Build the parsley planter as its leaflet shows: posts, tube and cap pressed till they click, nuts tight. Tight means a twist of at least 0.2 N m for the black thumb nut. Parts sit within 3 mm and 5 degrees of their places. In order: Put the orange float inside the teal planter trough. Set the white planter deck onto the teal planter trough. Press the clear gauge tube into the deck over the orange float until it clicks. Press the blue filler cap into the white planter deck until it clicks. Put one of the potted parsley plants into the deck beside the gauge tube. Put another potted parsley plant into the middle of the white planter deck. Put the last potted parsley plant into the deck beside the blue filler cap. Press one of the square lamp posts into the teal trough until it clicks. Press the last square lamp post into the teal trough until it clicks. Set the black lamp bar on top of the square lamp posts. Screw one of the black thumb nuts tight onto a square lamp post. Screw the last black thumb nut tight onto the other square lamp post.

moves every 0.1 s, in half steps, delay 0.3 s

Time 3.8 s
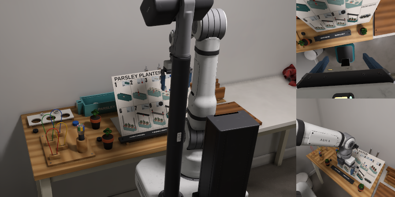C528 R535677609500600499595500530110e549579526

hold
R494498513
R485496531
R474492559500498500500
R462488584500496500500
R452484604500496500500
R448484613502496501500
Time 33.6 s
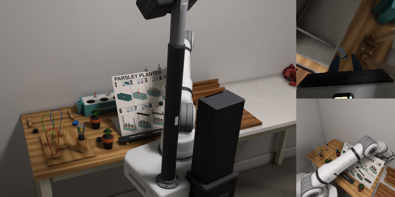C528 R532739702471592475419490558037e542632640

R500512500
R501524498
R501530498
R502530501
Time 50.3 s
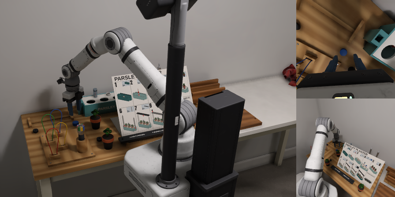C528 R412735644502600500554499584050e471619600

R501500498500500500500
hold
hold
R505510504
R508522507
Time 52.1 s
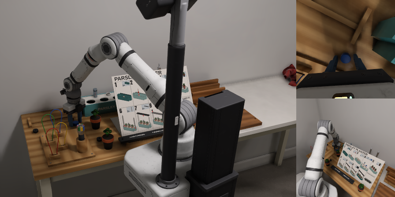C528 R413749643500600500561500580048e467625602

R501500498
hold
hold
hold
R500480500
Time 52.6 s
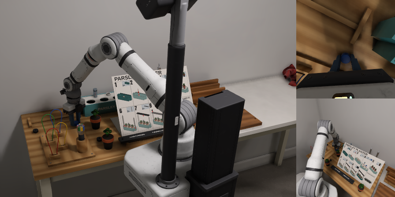C528 R413749643500600500561500580031e467625602

R502458501
R506430508500502500500
R516412519500506500500
R530406539498512499500
R544412559498518499500
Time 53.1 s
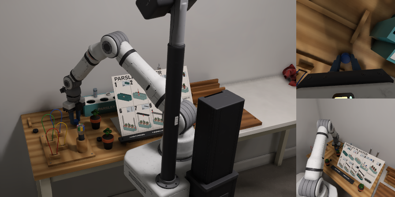C528 R413745643500600500561500580031e468623601

R555426577500522500500
R563440586500524500500
R566454592500526500500
R569466594501526498500
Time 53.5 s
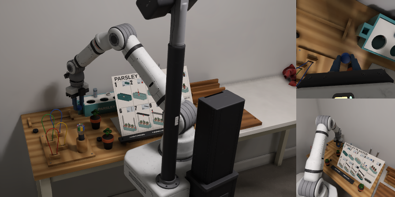C528 R418726651500600500567500574031e477614601

R571478598501528498500
R571486598500528500500
R569496597500528500500
R565506590501526498500
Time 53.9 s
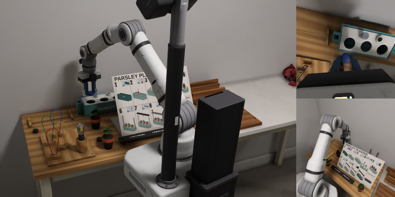C528 R431716670500600500579500561031e486612608

R552524571501520498500
R536536550500514500500
R520540525500508500500
R508534509
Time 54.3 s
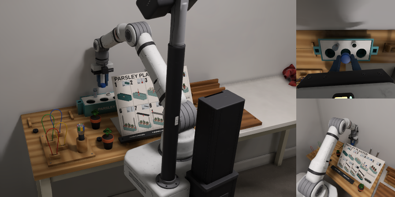C528 R446715690500600500590500544031e492618618

R502520501
hold
hold
hold
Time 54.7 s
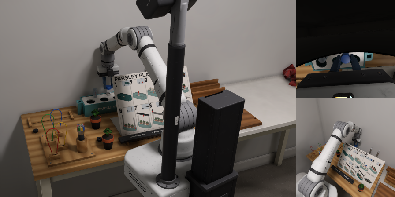C528 R451723697500600499593500538031e493624624

R498500499
hold
R498500499
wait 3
R498510499
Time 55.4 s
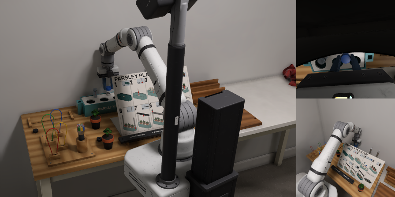C528 R450723697500600500593500538031e493624624

R498522499
R498526499
R500522500
R501518498
R501516498
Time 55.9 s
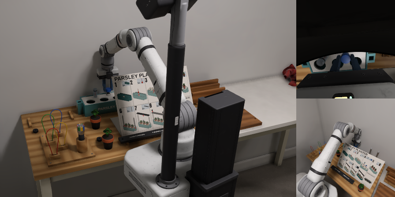C528 R450726696500600500593500538031e492625624

R500510500
hold
hold
hold
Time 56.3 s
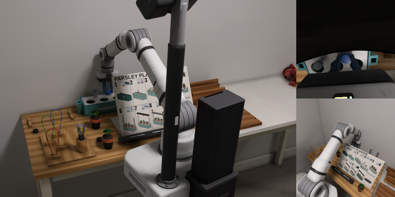C528 R450730696500600500593500538031e492627625

hold
hold
R503498500
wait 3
R500508500
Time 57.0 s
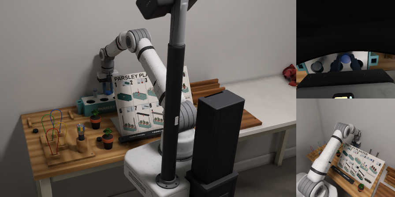C528 R450730696500600500593500538031e492627626

R500518500
R500524500
R500524500
R500524500500500500500
hold
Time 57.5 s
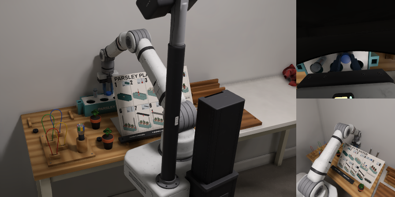C528 R450732696500600500593500538031e491628626

hold
R500514500
R500506500
R500498500
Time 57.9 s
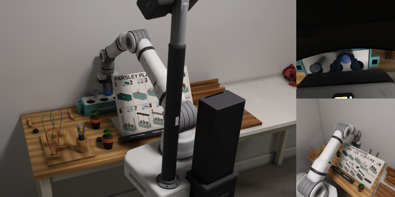C528 R450732696500600501593500538031e491628626

R501492498
R501490498
hold
hold
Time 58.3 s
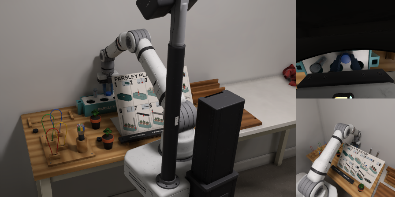C528 R450732696500600500593500538031e491627626

R500498500
hold
hold
R501504498
